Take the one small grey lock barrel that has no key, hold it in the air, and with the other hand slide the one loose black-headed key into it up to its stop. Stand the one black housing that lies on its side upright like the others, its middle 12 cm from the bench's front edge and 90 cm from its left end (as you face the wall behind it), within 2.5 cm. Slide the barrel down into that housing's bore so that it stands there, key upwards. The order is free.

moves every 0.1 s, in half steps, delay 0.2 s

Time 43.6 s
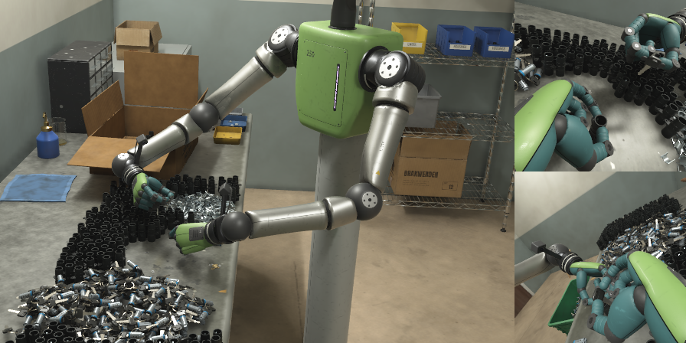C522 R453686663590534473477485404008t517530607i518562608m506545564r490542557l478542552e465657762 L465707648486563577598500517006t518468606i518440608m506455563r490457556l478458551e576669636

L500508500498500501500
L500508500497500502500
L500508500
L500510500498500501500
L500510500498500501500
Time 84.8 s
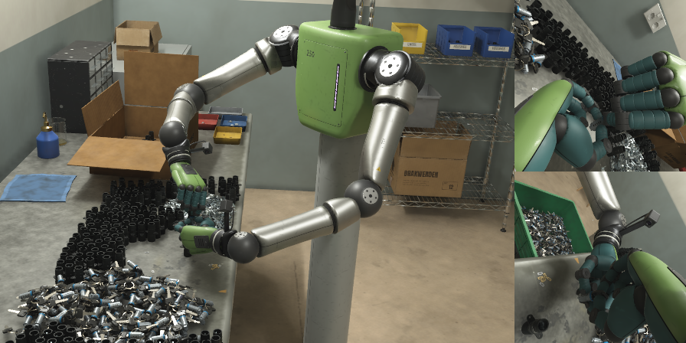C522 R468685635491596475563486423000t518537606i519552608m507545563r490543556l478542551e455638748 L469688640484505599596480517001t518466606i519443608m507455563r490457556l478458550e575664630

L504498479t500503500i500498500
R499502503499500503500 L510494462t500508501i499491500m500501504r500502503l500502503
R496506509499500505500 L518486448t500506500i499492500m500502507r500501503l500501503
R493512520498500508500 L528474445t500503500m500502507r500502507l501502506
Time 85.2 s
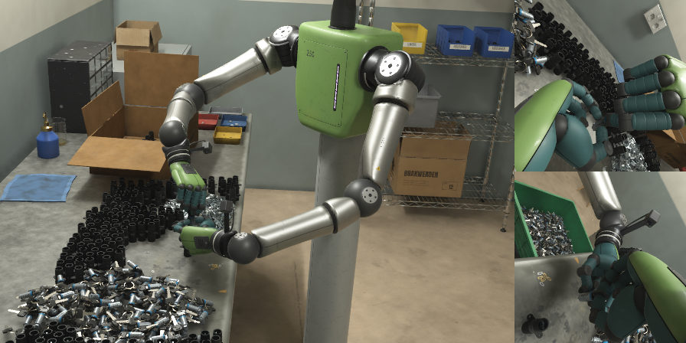C522 R468684635491596475563486423000t518537606i519552608m507545563r490543556l478542551e455638748 L469688637484505599596480517005t518468606i519440607m507455563r490457556l478458550e575664630

R493516527498500508500 L534468446m500500506r500501505l501501503
R492522530499500510500 L534464451m499499504r500500504e524480470
R491526528497500511500 L533466453m499499503r500500502l500500502
R493530520498500508500 L527474466r500500502
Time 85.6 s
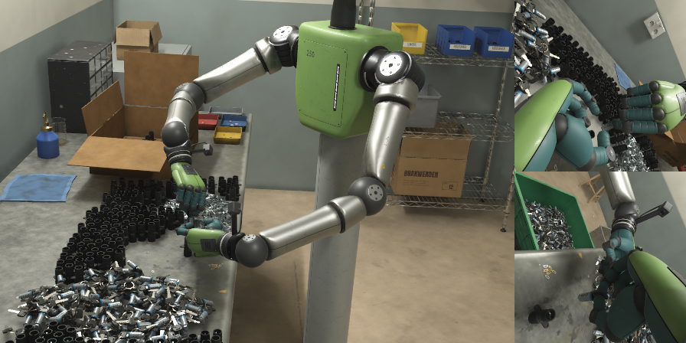C522 R466687639485595474563489423000t518537606i519552608m507545563r490543556l478542551e454638752 L474683626484506598596480517013t517474606i518433607m507458571r490459563l478460556e577660625

R496532514 L516484479
R498526504 L506492490r500501501l500500502
R498516501
R500508500 Ll501500501
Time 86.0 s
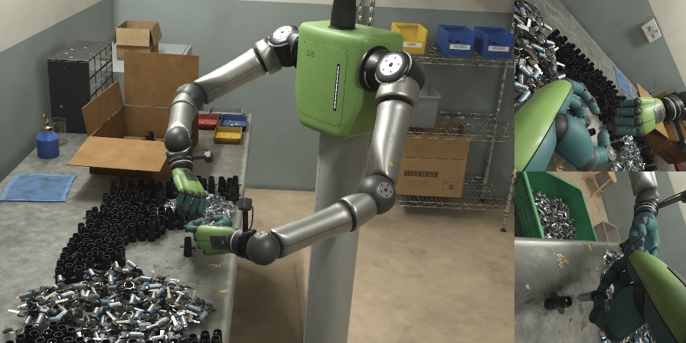C522 R465693644480594473564491423000t518537606i519552608m507545563r490543556l478542551e454641757 L480677618484506598596480517014t518474606i518432607m506457574r490459565l478460558e581657620

hold
hold
hold
R498500501
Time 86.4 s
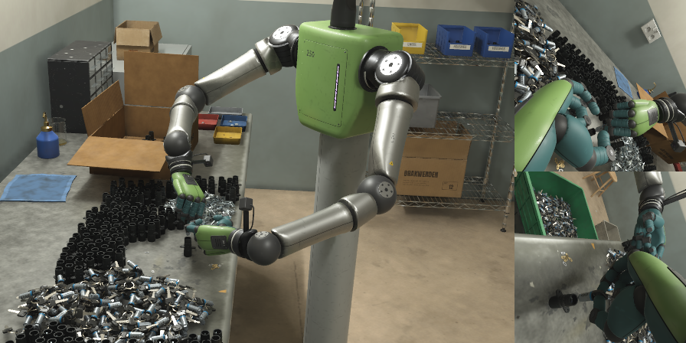C522 R464695644480594473564491423000t518537606i519552608m507545563r490543556l478542551e455642757 L480677618484505599596480517014t518474606i518432607m506457574r490460566l479460559e581657620

R499502503
R499506503502500499500
R499508503
R499508503
R500506500
R500502500
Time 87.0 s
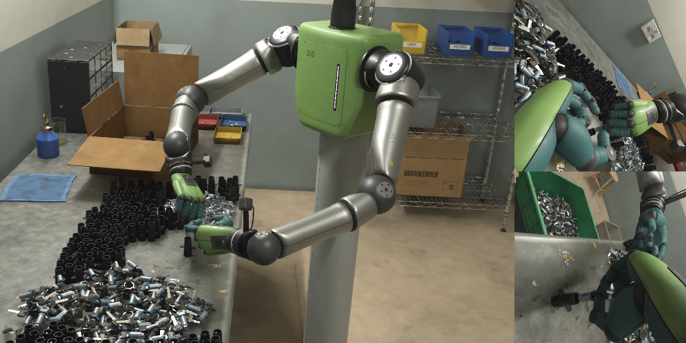C522 R464696645480594473564492423000t518537606i519552608m507545563r490543556l478542551e455642757 L480677618484505599596480517014t518474606i518432607m506457574r490460566l479460559e581657620

hold
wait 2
R500502500
R500504500
R500508500501500497500
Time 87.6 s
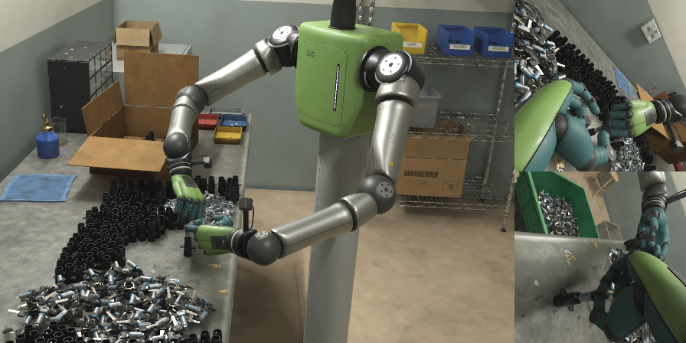C522 R464697645480594474564492423000t518537606i519552608m507545563r490543556l478542551e455642757 L480677618484505599596480517014t518474606i518432607m506457574r490460566l479460559e581657620

R500510500
R499510498
R500510500
R500508500
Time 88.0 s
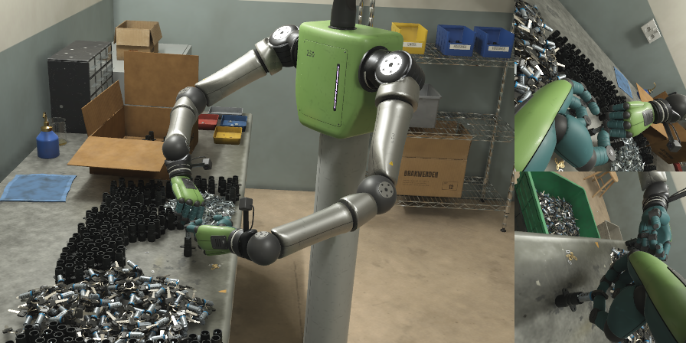C522 R464699645482595474564491423000t518537606i519552608m507545563r490543556l478542551e456643757 L480677618484505599596480517014t518474606i518432607m506457574r490460566l479460559e581657620

R500504500
hold
hold
R500506500
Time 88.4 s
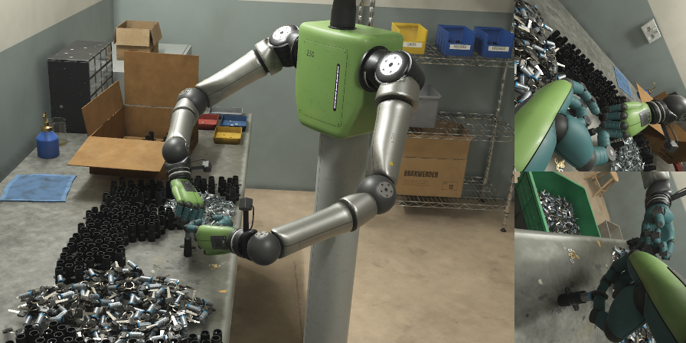C522 R464700645482595474564491423000t518537606i519552608m507545563r490543556l478542551e456644757 L480677618484505599596480517014t518474606i518432607m506457574r490460566l479460559e581657620

R502510499
R502514499
R500514500
R500514500499500503500
R500512500
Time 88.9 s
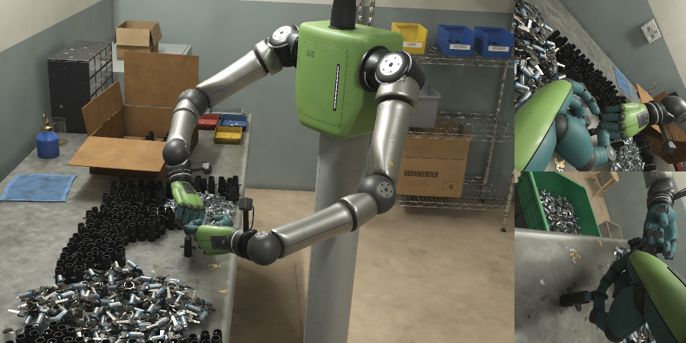C522 R464702645482595474564491423000t518537606i519552608m507545563r490543556l478542551e457644757 L480677618484505599596480517014t518474606i518432607m506457574r490460566l479460559e581657620

R500510500
R500506500
R500504500e496494498
R500504500e496494498
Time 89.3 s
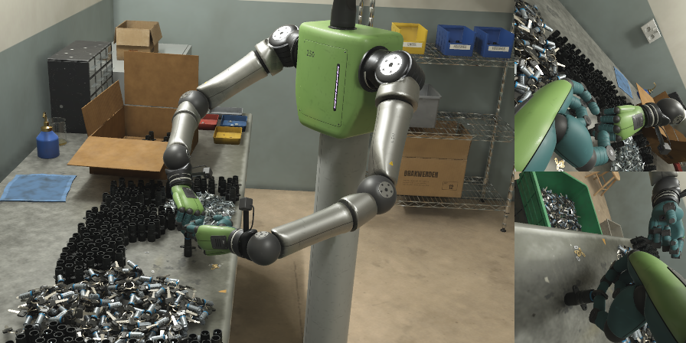C522 R464705645480594474564492423000t518537606i519552608m507545563r490543556l478542551e457646756 L480677618484505599596480517014t518474606i518432607m506457574r490460566l479460559e581657620

hold
hold
hold
R500498500t500506498i501493496
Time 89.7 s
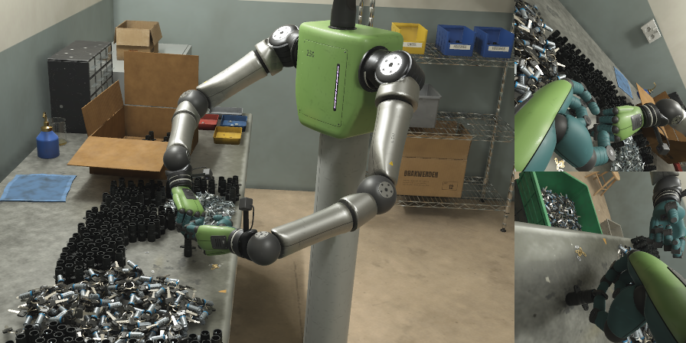C522 R464706644481594473564492423000t518537606i519552608m507545563r490543556l478542551e457645756 L480677618484505599596480517014t518474606i518432607m506457574r490460566l479460559e581657620

Rt500502499i500498499
R500496500t500499500i500501500
Rt500498500
Rt500498500i500502500
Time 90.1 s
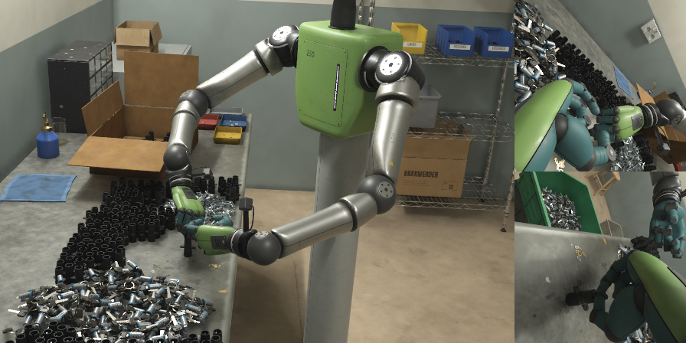C522 R464705645481594474564492423000t518537606i519552608m507545563r490543556l478542551e457645756 L480677618484505599596480517014t518474606i518432607m506457574r490460566l479460559e581657620

R501490502t501497500i500503499
R502476503t500495500i499507499m500499502r500499501l500499501
R504458507t499490500i498513500m500499505r500499502l501498504
R507442512t499491501i498512500m500500506r500498506l500499503
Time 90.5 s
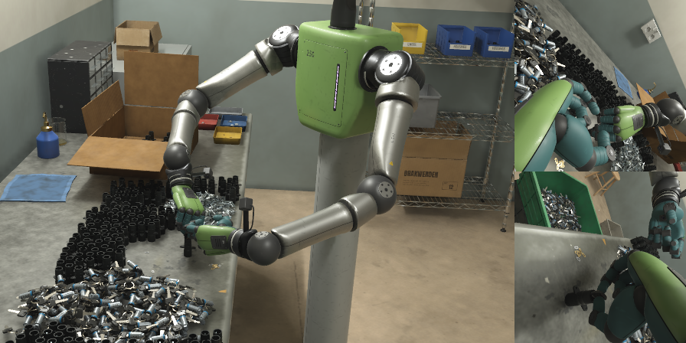C522 R465704645480594474564492423001t518534606i519555608m507545563r490543556l478542551e457644757 L480677618484505599596480517014t518474606i518432607m506457574r490460566l479460559e581657620

R508432521t499496500m500500506r500499504l501498505
R508430526m500500506l500500503
R509430527m500499505r500498503l500500503
R509428527r500498503l500500502
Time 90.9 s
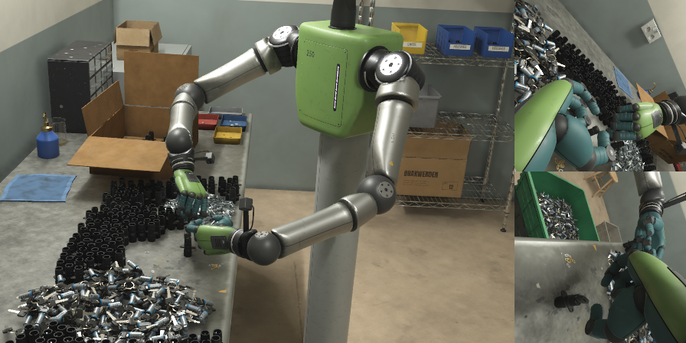C522 R466692647480594473564492423017t517524607i517568607m507544569r490541561l478540555e453640760 L480677618484505599596480517014t518474606i518432607m506457574r490460566l479460559e581657620

R511434526r500499503
R510438525l501500501
R507454519r500501501l501500501
R504472511r500501501
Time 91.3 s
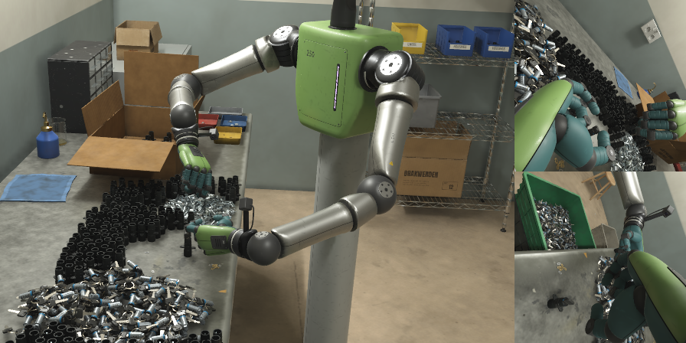C522 R468677653480594473564492423016t517525606i517569607m507543574r490539564l478540558e450634766 L480677618484505599596480517014t518474606i518432607m506457574r490460566l479460559e581657620

R501488506r500501501l500499501
hold
Rr500500501
hold
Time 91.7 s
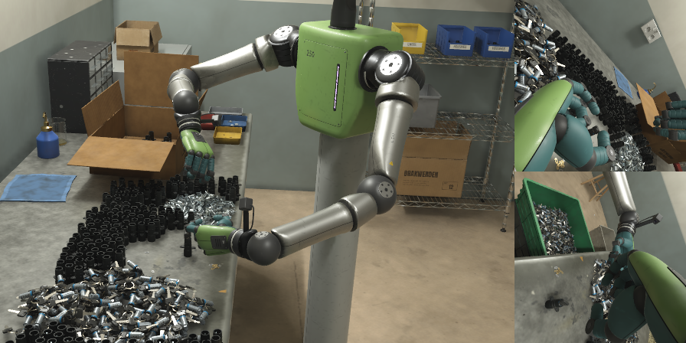C522 R469670657480594473564492423016t517525606i517569607m507543574r490540565l479539559e449631769 L480677618484505599596480517014t518474606i518432607m506457574r490460566l479460559e581657620

hold
hold
hold
hold
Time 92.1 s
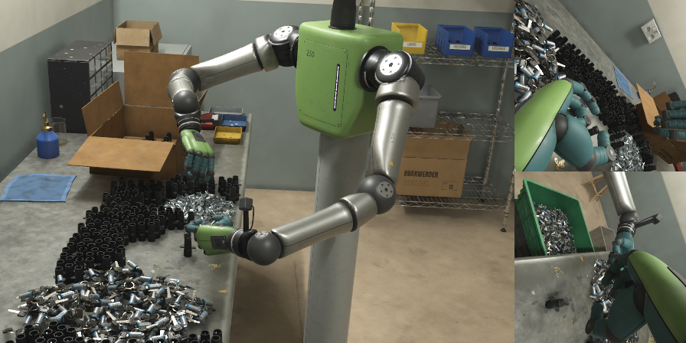C522 R469670657481594474564492423016t517525606i517569607m507543574r490540566l478539560e449631769 L480677618484505599596480517014t518474606i518432607m506457574r490460566l479460559e581657620

hold
hold
hold
hold
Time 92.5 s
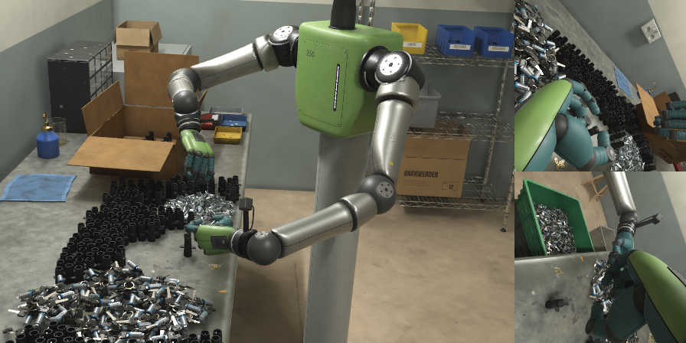C522 R469670657481594474564492423016t517525606i517569607m507543574r490540566l478539560e449631769 L480677618484505599596480517014t518474606i518432607m506457574r490460566l479460559e581657620

done
